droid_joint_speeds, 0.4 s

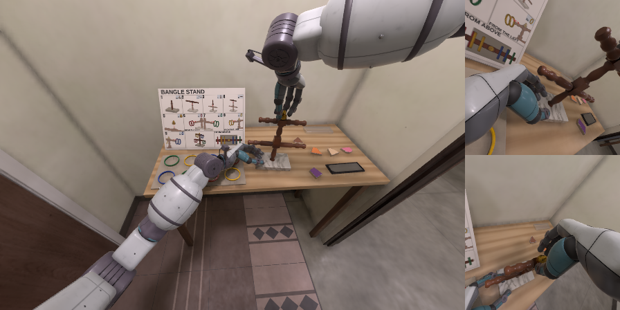R joints 151 33 -118 106 78 -89 113, 763 -146 268, -1 -1 -100, 71 -70 0, 29, tips 22 33 153, 34 83 155, 9 83 155. L joints 51 21 -31 105 49 -43 65, 739 -82 48, 1 -94 -33, -99 -5 12, 30, tips 22 -33 153, 34 -83 155, 9 -84 154. Torso joints 399. Base. Camera 229 6 554, 72 5 -70, 7 -100 0

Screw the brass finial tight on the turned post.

[-0.07, 0.47, 0.11, 0.18, -0.17, 1.00, -1.75, 0.76, 0.000, 0.000, 0.000, 0.000, 0.000, 0.000, 0.000, 0.000, 0.000, 0.00, 0.00, 0.00, 0.00, 0.01, 0.01, -0.01, 0.73, 0.000, 0.000, 0.000, 0.000, 0.000, 0.000, 0.000, 0.000, 0.000, 0.002, 0.000, 0.000, 0.000]
